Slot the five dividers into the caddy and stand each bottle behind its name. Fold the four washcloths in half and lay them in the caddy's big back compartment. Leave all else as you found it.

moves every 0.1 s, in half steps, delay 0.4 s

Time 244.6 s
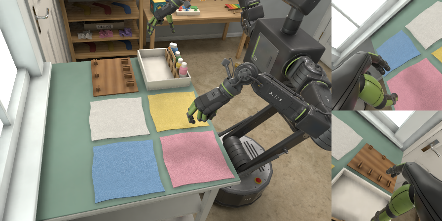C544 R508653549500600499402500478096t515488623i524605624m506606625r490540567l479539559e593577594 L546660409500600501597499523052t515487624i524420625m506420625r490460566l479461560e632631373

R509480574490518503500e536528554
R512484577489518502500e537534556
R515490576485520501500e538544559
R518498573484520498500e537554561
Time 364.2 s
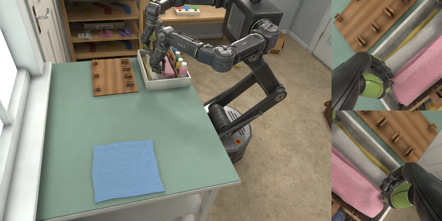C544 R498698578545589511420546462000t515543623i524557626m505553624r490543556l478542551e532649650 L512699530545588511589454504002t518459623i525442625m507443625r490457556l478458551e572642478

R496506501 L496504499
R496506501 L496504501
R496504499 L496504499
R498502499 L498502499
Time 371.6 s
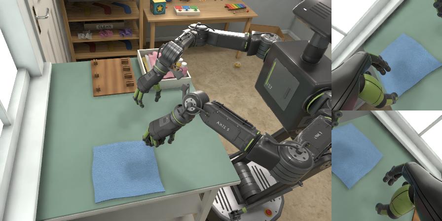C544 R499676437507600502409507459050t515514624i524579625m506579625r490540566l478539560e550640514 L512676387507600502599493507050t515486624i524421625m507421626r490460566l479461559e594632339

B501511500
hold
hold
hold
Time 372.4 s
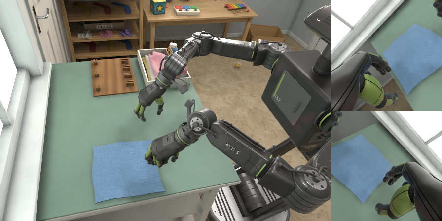C544 R501676424507600501409507459050t515514624i524579625m506579625r490540566l478539560e552640502 L514675374507600502599493507050t515486624i524421625m507421626r490460566l479461559e595632327

R466542489500500506500 L462542488498500506500
R461548490498502506500 L458546487498500506500
R459550489498502506500 L458548487498500506500
R460550487497500508500 L459548485497502508500
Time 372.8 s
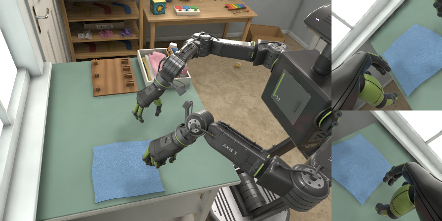C544 R498679423506600501409506459050t515514624i524579625m506579625r490540566l478539560e552642500 L510679373506600501600494507050t515486624i524421625m507421626r490460566l479461559e594635329

R462546486497500508500 L461546486
R467544490 L464544489500500506500
R475538493501500504500 L473538492
R481534495 L481534493499500504500
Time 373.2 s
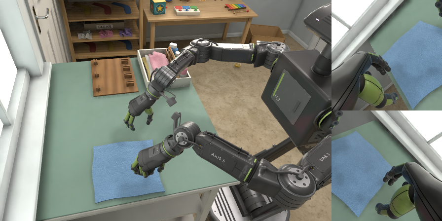C544 R490689421503600501409503460050t515514624i524579625m506579625r490540566l478539560e551646496 L502689370503600500600497507050t515486624i524421625m507421626r490460566l479461559e591639332

R486530497 L487530495e489512519
R491528497 L491528497
R492524499 L492522499
R494520500 L494520500
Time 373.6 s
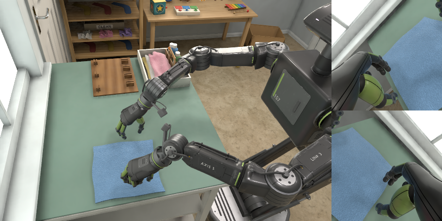C544 R482699418500600500409500459050t515514624i524579625m506579625r490540566l478539560e551651490 L494699368499600500600501507050t515486624i524421625m507421626r490460566l479461559e588645337

R498516499 L496514499
R500508500 L498508499
hold
R502498501
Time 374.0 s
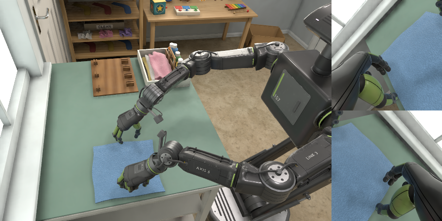C544 R479705417499600500409499459050t515514624i524579625m506579625r490540566l478539560e552654486 L491705367499600499600501507050t515486624i524421625m507421626r490460566l479461559e587648340

hold
hold
hold
hold
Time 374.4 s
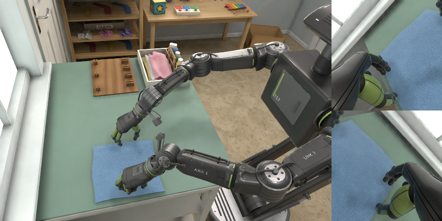C544 R478708417499600500409499459050t515514624i524579625m506579625r490540566l478539560e552656485 L489708367499600499600502507050t515486624i524421625m507421626r490460566l479461559e586649342

hold
R503496499
hold
R502496501
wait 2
R501502503 L502502501
R501508503 L501508503
R501514504e500502494 L501514504
R499516504 L499518504
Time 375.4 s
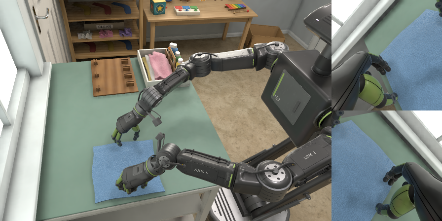C544 R478708417499600500409499459050t515514624i524579625m506579625r490540566l478539560e552655485 L489708367498600499600502507050t515486624i524421625m507421626r490460566l479461559e586649342

R499514504 L499516504
R501514503 L501512504
R501510503 L501508503
R502506501 L504506501
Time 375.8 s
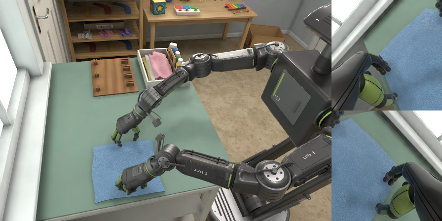C544 R478710417499600500409499459050t515514624i524579625m506579625r490540566l478539560e552656485 L489710367498600499600502507050t515486624i524421625m507421626r490460566l479461559e586650343

R504504501 L504506501
R504504501 L502504501
R502504501 L502504501
R502502501
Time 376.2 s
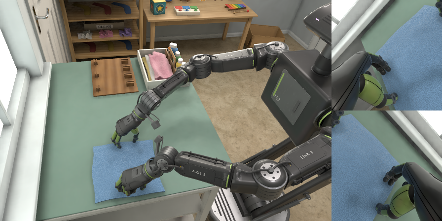C544 R477713418499600500409499459050t515514624i524579625m506579625r490540566l478539560e552657484 L488713368498600499600502507050t515486624i524421625m507421626r490460566l479461559e585652344

hold
hold
hold
hold
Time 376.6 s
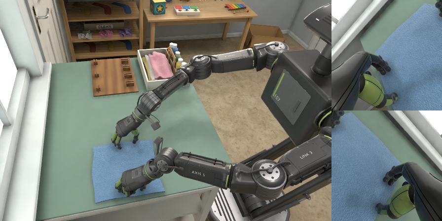C544 R477715418499600500409499459050t515514624i524579625m506579625r490540566l478539560e552658484 L488715368498600499600502507050t515486624i524421625m507421626r490460566l479461559e585653345

L504498499
Rm500501500
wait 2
Rt500501500 L503500499
L503502499t500499500i500501500m500501500
Rt500508500i500496500m500497500r500500499l501500499 Lt500494500i499503500m499504499
Rt501514498i500493499m500494499r500500497l501500497 L502500501t500489499i499505500m499506499r500500497l500500498
Rt501518497i499491499m500491498 Lt500487498i499506499m500507498
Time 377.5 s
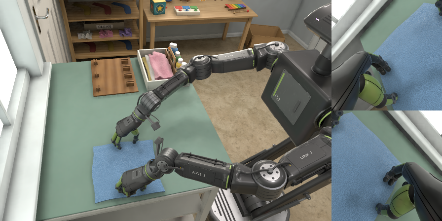C544 R477715418499600500409499459050t515514624i524579625m506579625r490540566l478539560e552658484 L489715367498600499600502507050t515486624i524421625m507421626r490460566l479461559e585653344

Ri499493499r500500497 Lm500505499r500500497l501500497
R502500501t500505500i500496500m500496500r500500497l501500498 Lt500495500i500503500r500500497
Rm500498501r500500498l500500498 Lt500499500
Rt500496501i500499500m500500501l500500499 Lt500501501i500500501m500500501r500500499
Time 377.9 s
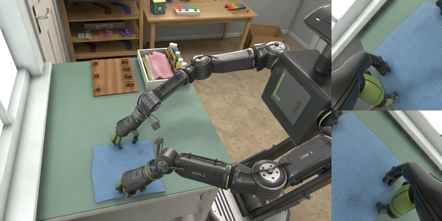C544 R477715418499600500409499459044t515518624i524576625m506577625r490540565l479539559e552658484 L489715367499600499600502507044t515483625i523424625m506424625r490460565l479461559e585653345

Rt499492502i500502501m500502501r500500502l500500502 Lt500504500i501498500m500498501r500500502l500500502
Rt499489502i500504501m500504501l500500502 Lt500506501m500497501
Rt499489502m500504501 Lt500507501i501497500m500496501r500500502
Rt500490501i501504500m500504501r500500502l500500502 Lt500507501r500500502l500500502
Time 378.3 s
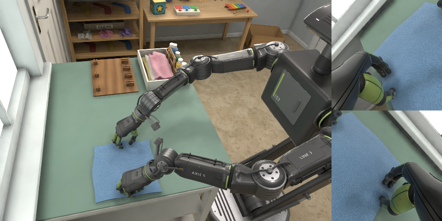C544 R477715418499600500409499459025t516531623i523571625m507571624r490540561l479540555e552658484 L489715367499600499600501507032t515475624i523428625m506429624r490460561l479461556e585653345

Rt500491500i501504499m500504500r500500502 Lr500500502
Rt500492500i501504500l500500502 Lt500506500m500498500r500500502
Rt500493500r500500501 Ll500500501
Rt500494500 Lt500505500
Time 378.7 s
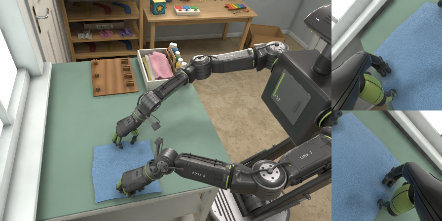C544 R477715418499600500409499459036t515522624i523573626m507574625r490540564l479539557e552658484 L489715367498600499600502507038t515479624i524425625m506426625r490460564l479461558e585653345

Rt500497500 Lt500502500i500501500
Rt500508500i499497500m500497500 Lt500494500i499503500m500503500r500500499l500500499
Rt501517498i499492499m500493499r500500497l500500498 Lt501487498i499506499m500506498r500500497l500500497
Rt502525495i499488498m499489498l501500497 Lt501482497i499508499m500509498l501500497
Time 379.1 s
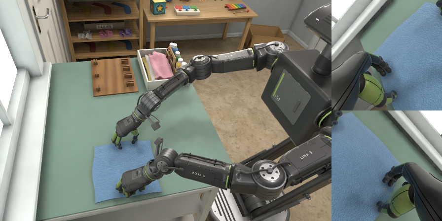C544 R477715418499600500409499459044t515517624i524576625m507576625r490540566l478539559e552658484 L489715367498600499600502507042t515482624i524425625m506424625r490460566l479461560e585653345

Rt502524494i499488498m499489497 Lt501482496i499509498m500509498r500500497
Rt501513496r500500497l501501498 Lt501489498r500500497l501499498
Rt499500501m500497500l501500498 Lt500498500i500504500m500503500l500500498
Rt499496502i500498500l500500498 Lt500503502i501501501r500500497l500500498
Rt499491503i500501501m500501502r500500501l501500501 Lt499505502m500500501r500500497l500500498
